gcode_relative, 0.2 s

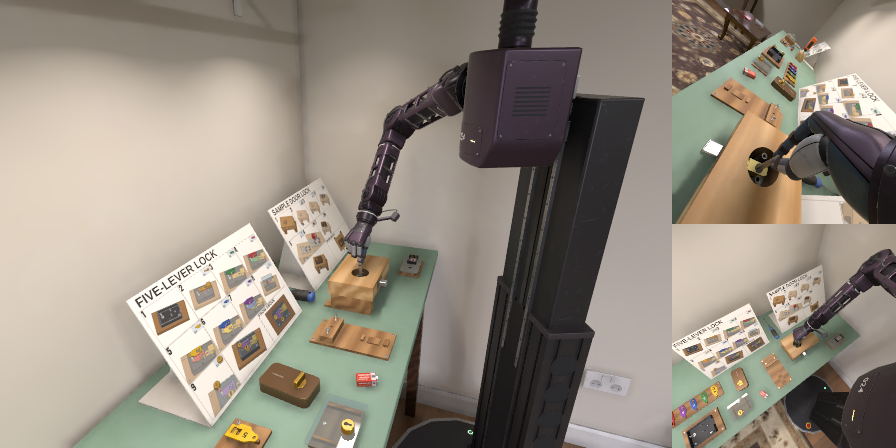R 330 -205 131, 4 5 -100, 57 82 6, 0, tips 14 32 104, 15 43 105, 5 38 52, -8 35 47, -18 35 42. Base. Camera 433 805 652, -3 -93 -37, -100 4 -2

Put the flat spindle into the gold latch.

G91 G1 X1.7 Y-0.2 Z-5.4
